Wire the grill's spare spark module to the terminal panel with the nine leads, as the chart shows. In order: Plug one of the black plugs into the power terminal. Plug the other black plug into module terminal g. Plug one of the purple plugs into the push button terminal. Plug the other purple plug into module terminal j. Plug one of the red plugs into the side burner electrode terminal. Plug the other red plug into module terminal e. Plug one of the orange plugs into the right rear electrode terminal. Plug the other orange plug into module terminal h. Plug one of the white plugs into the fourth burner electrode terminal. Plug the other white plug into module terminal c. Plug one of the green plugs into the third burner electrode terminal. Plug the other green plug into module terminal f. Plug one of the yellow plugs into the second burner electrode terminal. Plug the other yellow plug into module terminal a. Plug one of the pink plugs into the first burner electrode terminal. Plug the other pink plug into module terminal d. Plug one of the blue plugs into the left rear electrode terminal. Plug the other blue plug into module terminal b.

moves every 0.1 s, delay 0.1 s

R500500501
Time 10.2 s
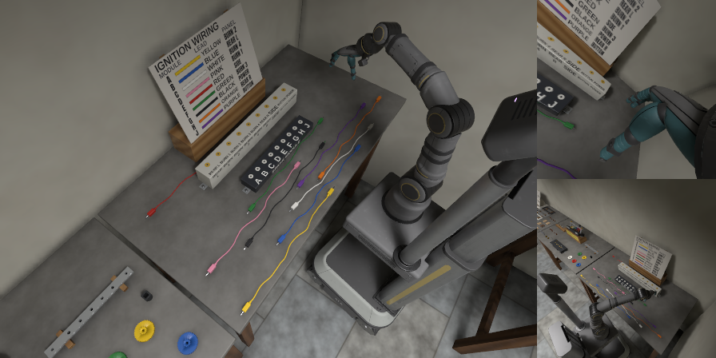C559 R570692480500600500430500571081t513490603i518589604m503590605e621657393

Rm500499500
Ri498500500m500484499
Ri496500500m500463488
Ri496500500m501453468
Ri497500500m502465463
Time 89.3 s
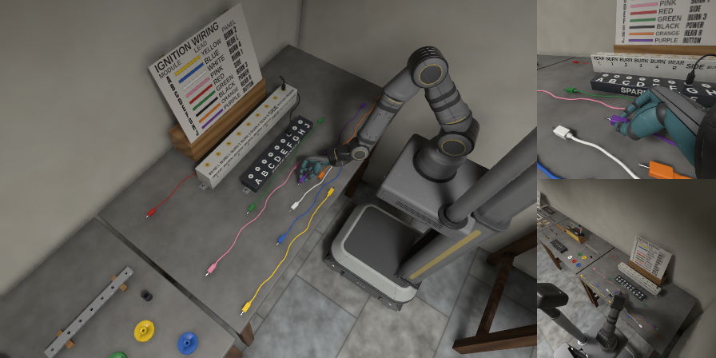C559 R536746402453570446424499565001t513529604i514548605m506537557e610645427

R505468526516507497500
R505469528519508497500
R505469529520508497500
R505470529520508496500m500501499
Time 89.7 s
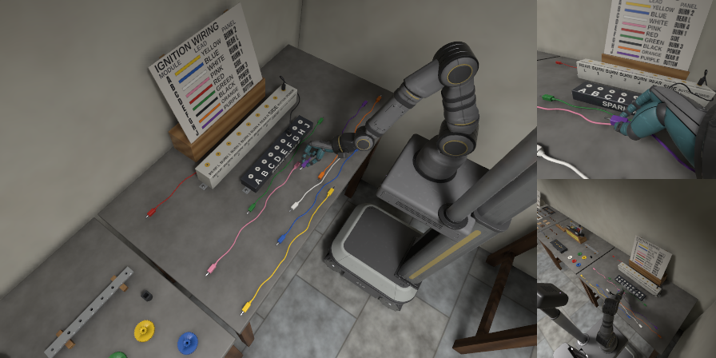C559 R538733412452581466430487570001t513529604i514548605m506537554e621636418

R505470529520508496500
R504471530520509496500
R504471530520509496500
R505472530520509496500
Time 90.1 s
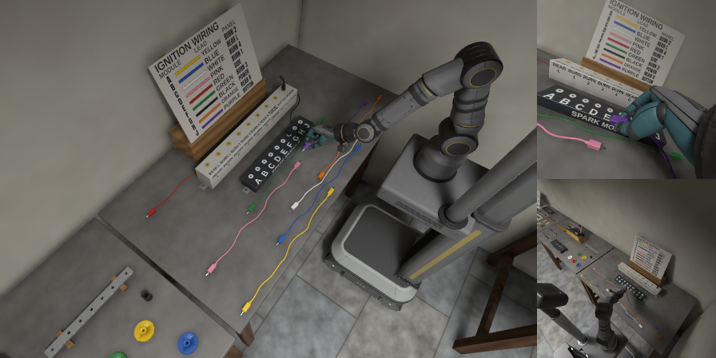C559 R540723424453588493437472572002t513529604i514548605m506538553e631631411

R504472530520508496500
R503474530520507495500
R499477531519505494500
R494481530517502492500
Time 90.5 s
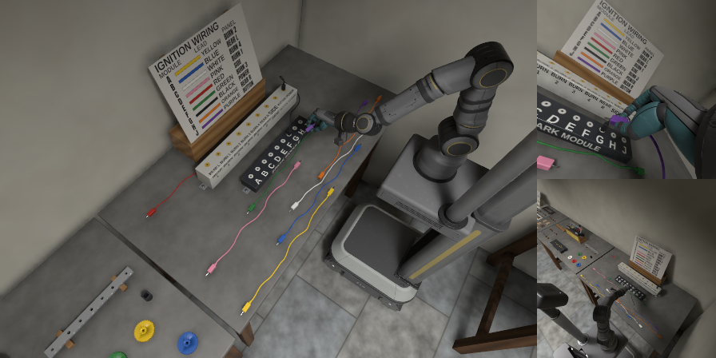C559 R541713435458589519441458569002t513529604i514548605m506538553e635630410

R488487530515498489500
R483492529514494486500
R480496530512492484500
R478497529511491484500
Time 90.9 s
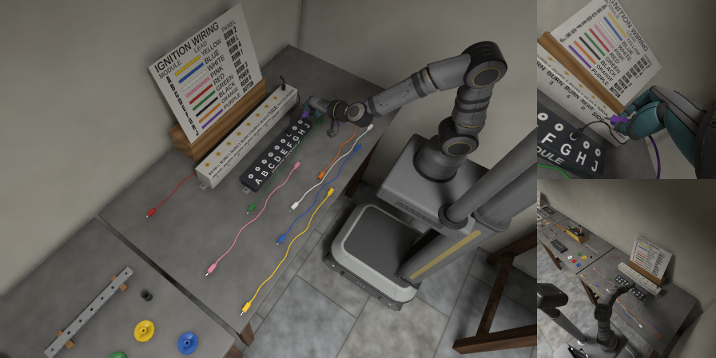C559 R537708446470589535433454559002t513529604i514548605m506538553e633631411

R477497529511490484500
R477498528511490484500
R478498528511490483500
R478498529511490483500
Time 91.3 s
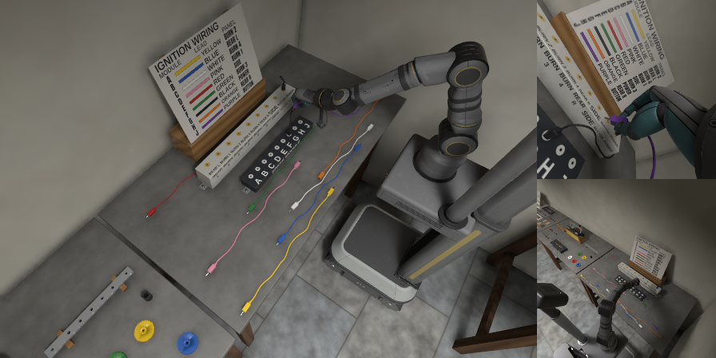C559 R529708456484588545418463544002t513529604i514548605m506538553e626633414

R478498529511490483500
R477498528511490484500
R478498528511490484500
R478498528511490484500
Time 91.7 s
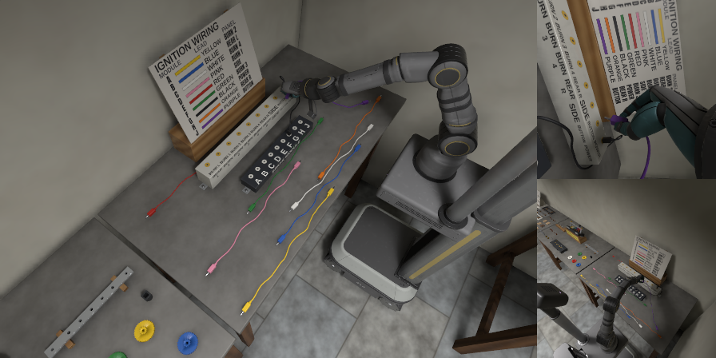C559 R521707467496583555407476529002t513529604i514548605m506538553e618638418

R479499529511490483500
R481502528510491484500
R484508527509492487500
R489516526507493490500
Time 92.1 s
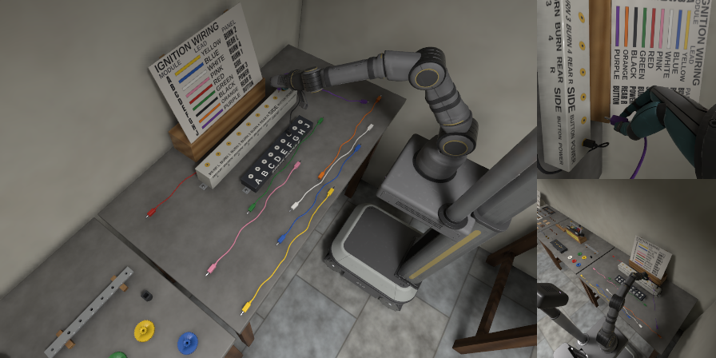C559 R514707477506575565402493516002t513529604i514548605m506538553e610645425

R493525524505495494500
R497530522
R500531517501499499500
R502528512
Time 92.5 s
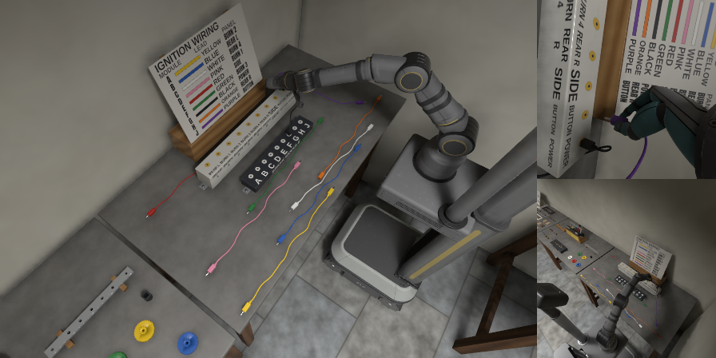C559 R511715485508571570401500511002t513529604i514548605m506538553e604652430

R502521507
R501513504
hold
hold
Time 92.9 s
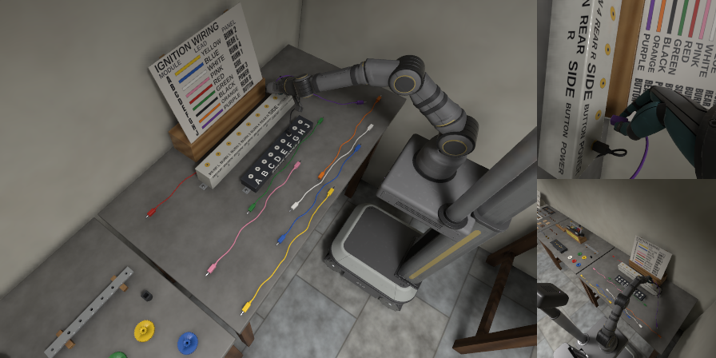C559 R511724488508571570401500511002t513529604i514548605m506538553e602656431

hold
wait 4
R501502500501500503500
R501504500502500505500
R501505500
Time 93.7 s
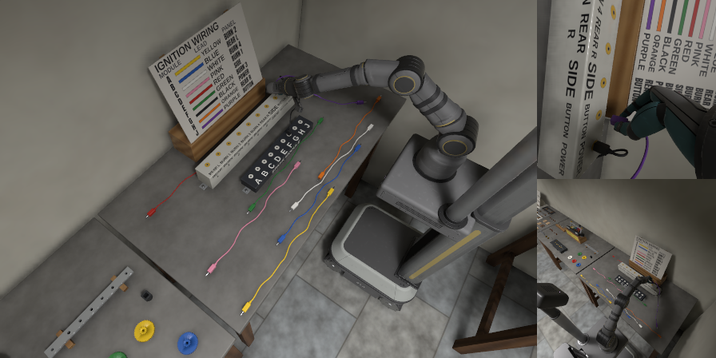C559 R511724488506571570401498511002t513529604i514548605m506538553e602656431

R500504500t504523490m500500499
R500504500
R501504501
R501505501
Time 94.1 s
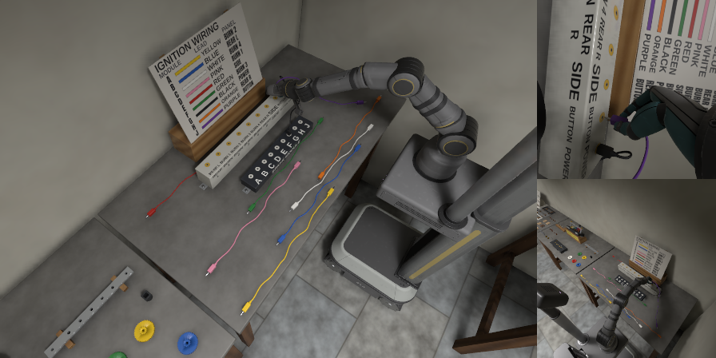C559 R511726488504570571401495511002t514529604i514548605m506538553e601656429

R501506501
R500507500e496503496
R500507500
R500508500
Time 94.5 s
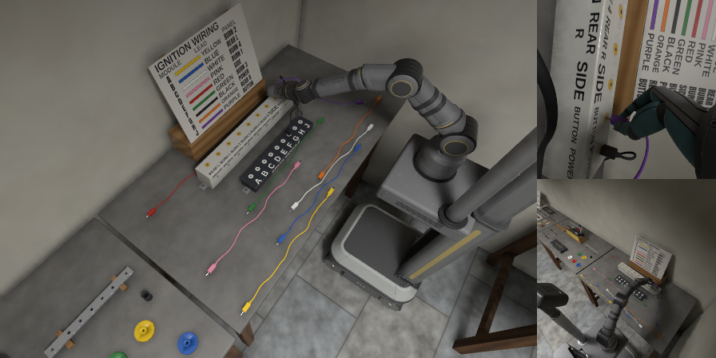C559 R511728488504570571401495511001t514529604i514548605m506538552e600657429

R501509501
hold
hold
hold
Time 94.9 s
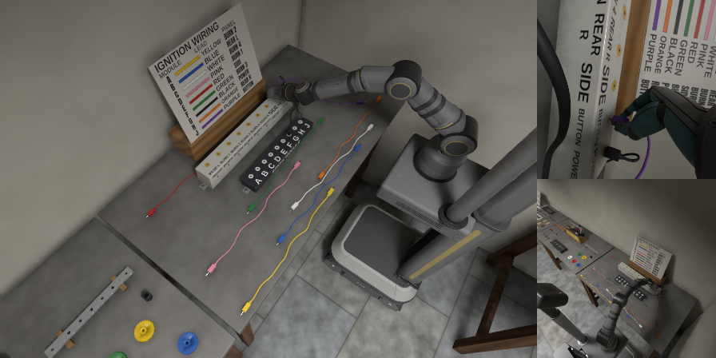C559 R511729488504570571401495511001t512529604i513548605m506538552e599657428

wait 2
R500502501t503514495i502486494
R500500501t500502499i500498499
R500499501t500499500i500501500
R501497501t500499500i500501500
R501493501t500498500i500501500
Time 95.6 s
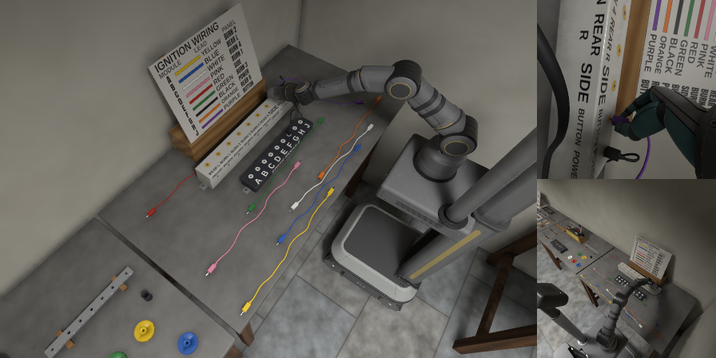C559 R511729488504570571401495511004t512528604i513550605m506538552e599657428

R501489501t500498500i500502500
R501487502t500496500i500503500
R502488502t501498500
R501492502i500502500m500499504
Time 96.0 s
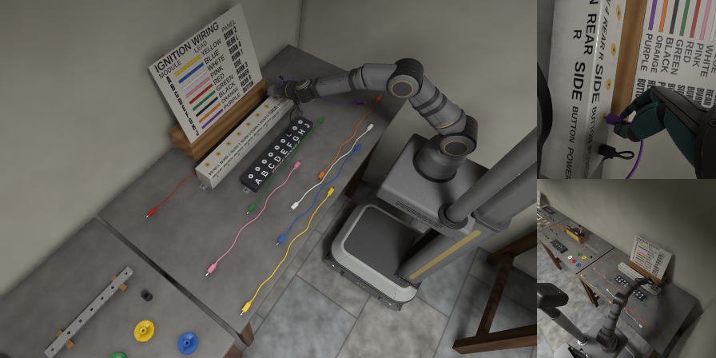C559 R511726488504570571401496511007t512525604i513552605m506538552e600656428

Rm500499505
Ri500501500m500500505
Rm500500504
Rm499501503
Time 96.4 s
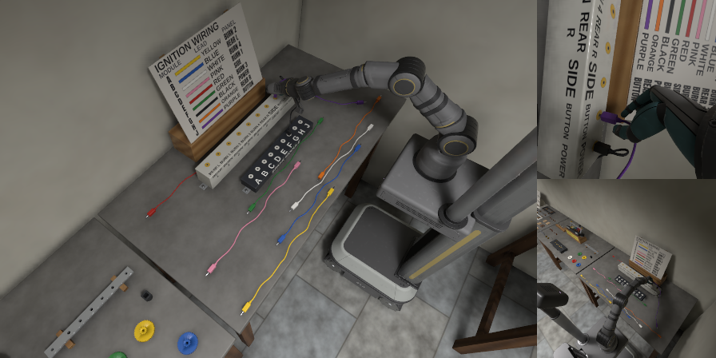C559 R511724489504570571401496511009t513524604i513555605m506537557e601655429

Rt500501501i500497500m499500504
Rt500503501i500495500
Rt500504500i500495500
Rt500505500i500494500
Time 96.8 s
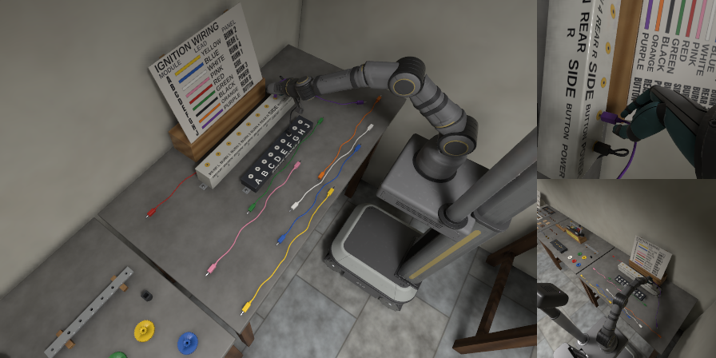C559 R511724489504570571401496511007t513525605i513553606m505537561e601655429

Rt500505500i501494500
Rt500505500i501494500
Rt500505500i501494499
Rt500503499
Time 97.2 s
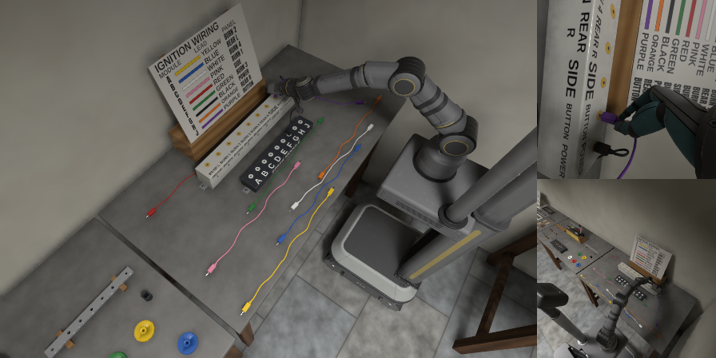C559 R511724489504570571401496511000t513530605i514547606m505537562e601655429

Rt501510497i502488496m500500499
Rt502516494i503483493m500500497
Rt502518493i503481492
R501503501m500500497
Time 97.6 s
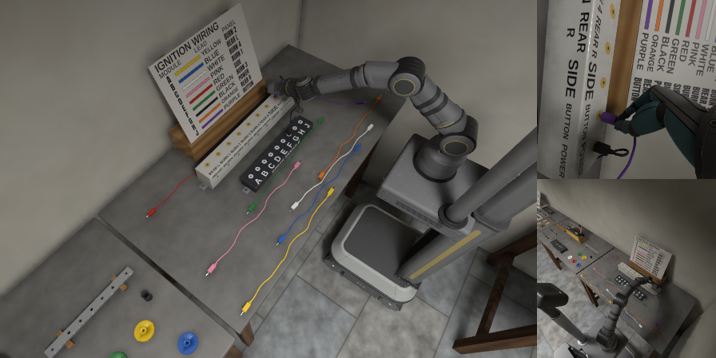C559 R511724489504570571401495511000t513531605i514545606m505537561e601655429

R501505501m501500497
R502509501
R502511501m500500497
R502514501
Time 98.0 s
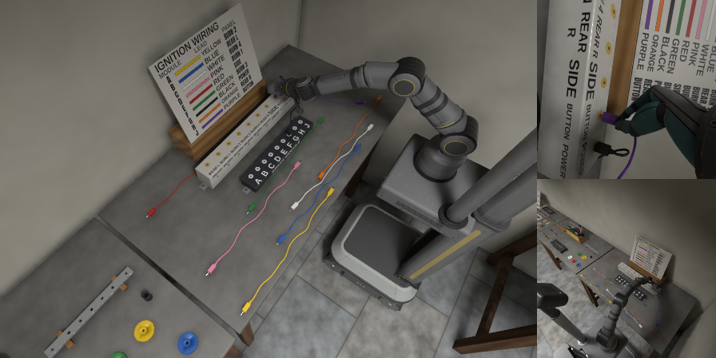C559 R512724489504570571401495511000t512532605i514545606m506537557e601655428

R502515502
R503516502m500500498
R503516502
R503516502
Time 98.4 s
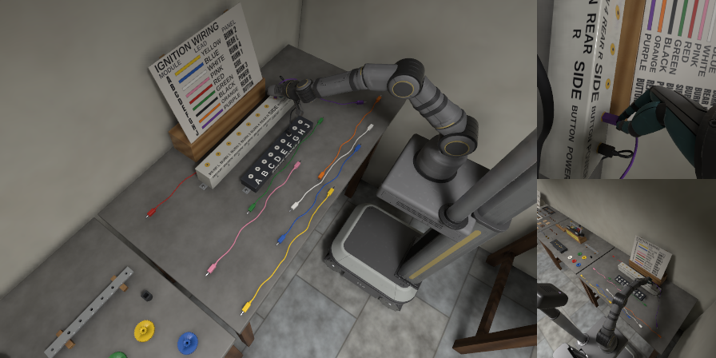C559 R512726488503570572401494510000t510532604i514546606m505537555e600656428

R503517502
R503517502
R503516502
R502509502
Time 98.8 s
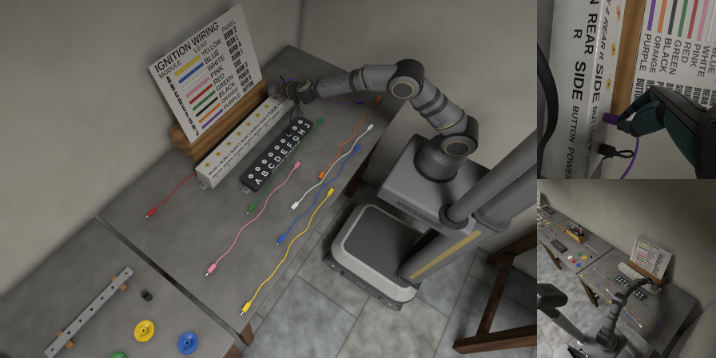C559 R512726488503569572401493510000t510533604i513547606m505537553e600656427

R501503503
R501498503
R501496502
R501496502
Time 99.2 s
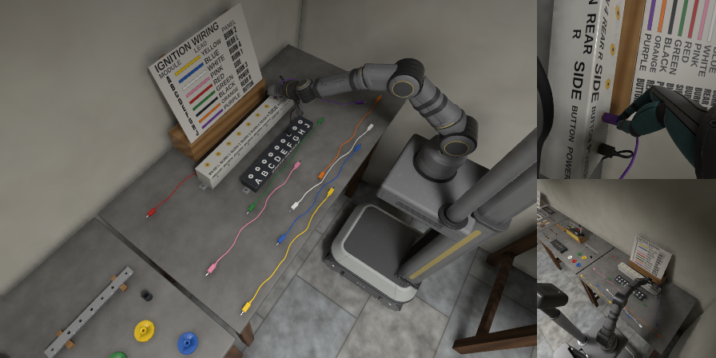C559 R512726488504570571401495510000t511533604i514547606m505537553e600656428

hold
hold
hold
R501498501t501514495i502483493
Rt501503498i500495497m500500503
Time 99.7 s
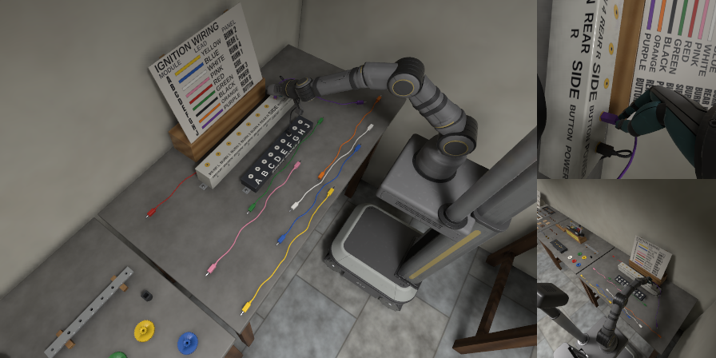C559 R511726488504570571401496511000t513533604i514546606m505537553e601656428

Rt500491500i499508499m500501506
Rt499487500i497513499m500501506
Rt500487500i498514499m500500505
Rt500493500i499509500m500500502
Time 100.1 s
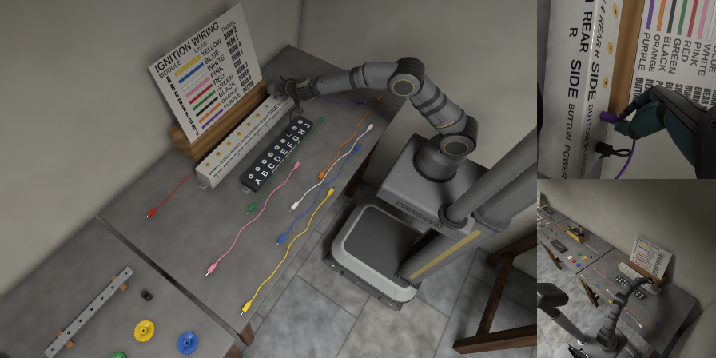C559 R512725489504570571401495511006t513526604i514552605m505538559e601655428

Ri499503500m500500501
Rm500500501
R500499499i500499500
R500497498
R500493493m500499501
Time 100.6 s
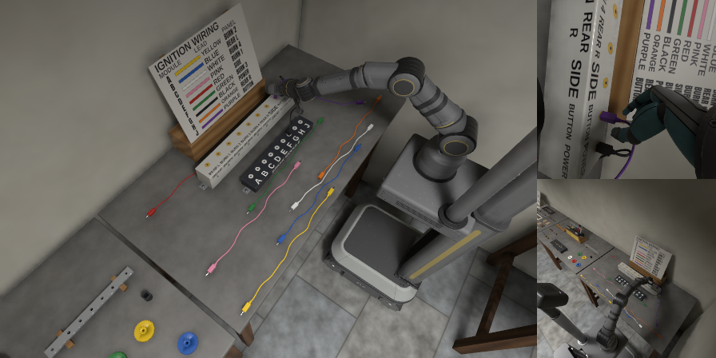C559 R512725489505570571401496511017t513519604i512560605m505537561e601655428

R500488488
R500481481
R501473475500501500500
R506469474499503501500
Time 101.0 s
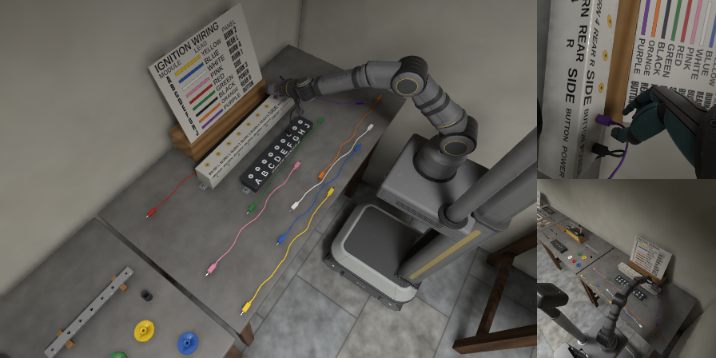C559 R511721484504570571401495511016t513519604i513559605m505536562e602653427

R515469477499506501500
R527475486498511501500
R538484495498515501500
R548492503497519501500
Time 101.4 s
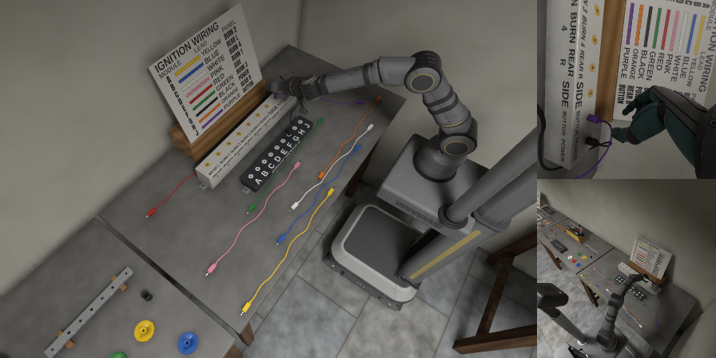C559 R515712477507571570401494515016t513519604i513559605m505536562e608645423

R554497508497521501500
R558498511497523501500
R559499512497523501500
R559500513497523501500
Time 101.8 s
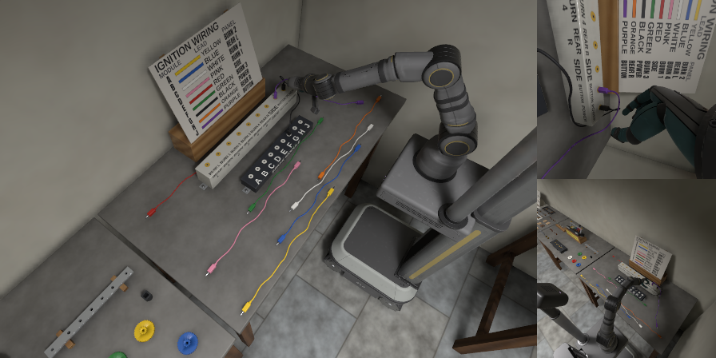C559 R532709477521573565407494537016t513519604i513559605m505536562e616639420

R559500512497523502500
R559500513497523502500
R559500513497523502500
R557504514496523501500
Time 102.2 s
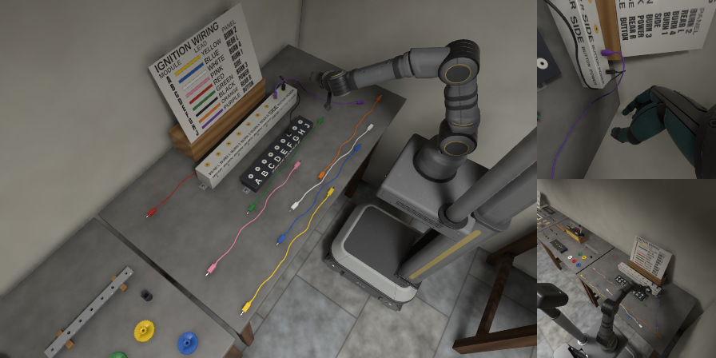C559 R557708481538576552424493565016t513519604i513559605m505536562e625634418

R553509515496523501500
R546517518497523501500
R539527521497523501500
R533535524497523501500
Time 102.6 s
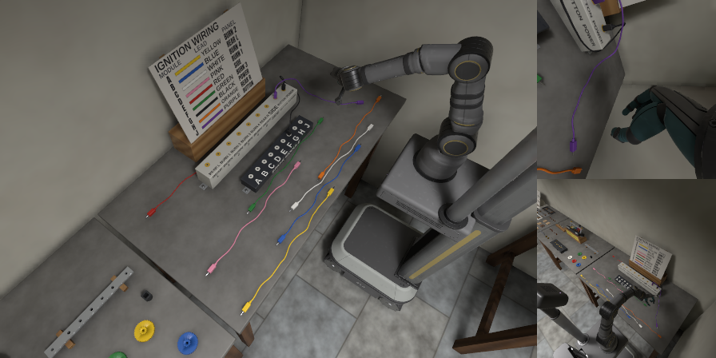C559 R576711486549579536445495584016t513519604i513559605m505536562e629632418

R529541526497523502500e473516518
R526544526497522502500
R525545524497519502500
R523542520498516501500
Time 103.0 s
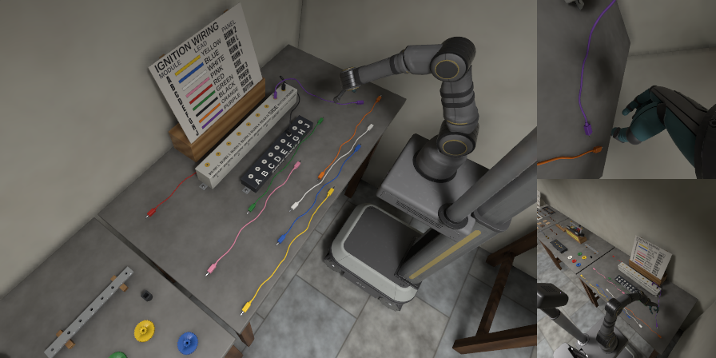C559 R588726494555581518472498596016t513519604i513559605m505536562e621637424

R520537515499512501500
R514529509499507501500
R509520505
R506511502
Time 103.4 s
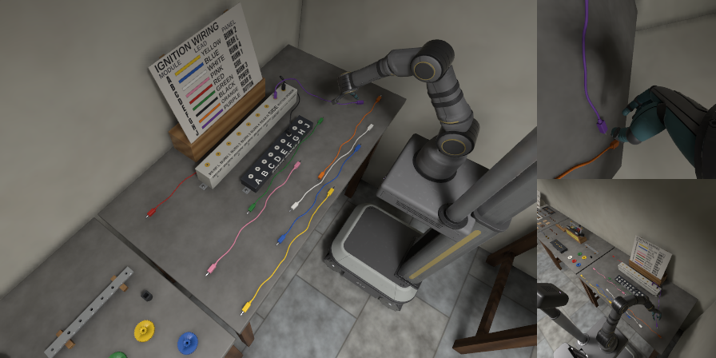C559 R595740500556582507489500599016t513519604i513559605m505536562e614644431

R503505501500500500500
hold
hold
hold
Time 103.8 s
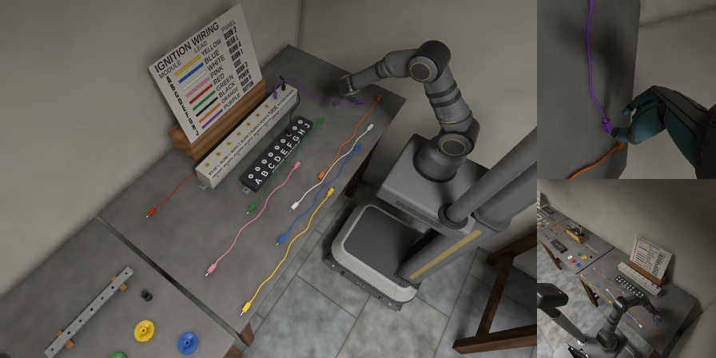C559 R597743500556583506489500599016t513519604i513559605m505536562e613645433

R502504500500499499500
R506509499501498498500
R510515499501497498500
R512518500
